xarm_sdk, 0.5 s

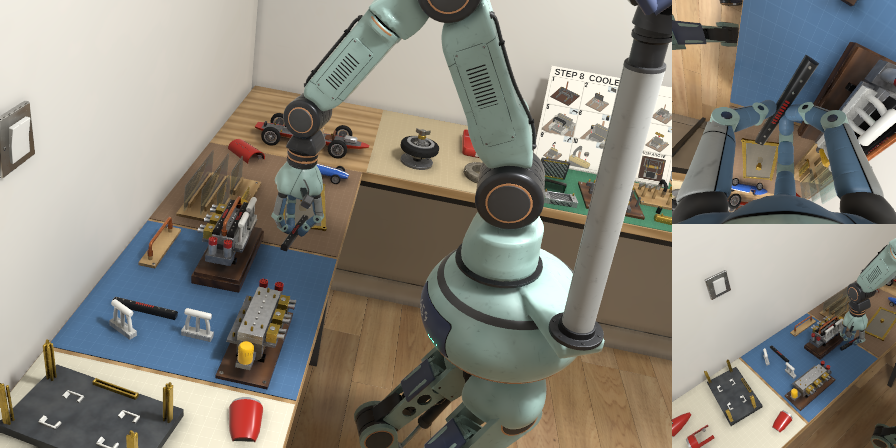R 324 -176 114, 1 -1 -100, 86 -51 1, 8, tips 0 -19 146, 8 6 144, -4 6 145. Base. Camera 589 962 851, -25 -81 -52, -97 21 14
arm.set_servo_cartesian([323.9, -176.2, 114.2, 179.3, 0.2, 59.5])
arm.set_gripper_position(47)
arm.move_thumb(0.0, -18.5, 146.4)
arm.move_index(8.1, 6.0, 143.8)
arm.move_middle(-4.2, 5.8, 144.9)
base.move(0.0, 0.0, 0.0)

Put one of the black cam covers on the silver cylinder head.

arm.set_servo_cartesian([366.4, -59.9, 133.1, 179.8, -0.1, 64.1])
arm.set_gripper_position(0)
arm.move_thumb(0.0, -8.1, 141.4)
arm.move_index(2.5, 1.2, 140.5)
arm.move_middle(3.4, -2.0, 139.0)
base.move(-0.2, 0.0, 0.0)
